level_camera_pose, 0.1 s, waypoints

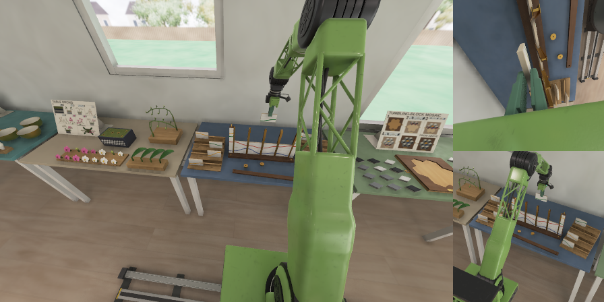R 277 515 852, -1 100 0, -11 0 -99, 10. Base. Camera 1588, 0 70 72, 100 0 0
R569629463499600500489500401010 B500500500

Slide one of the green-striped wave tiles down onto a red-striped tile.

R569629463500600500489500401007 B500458499
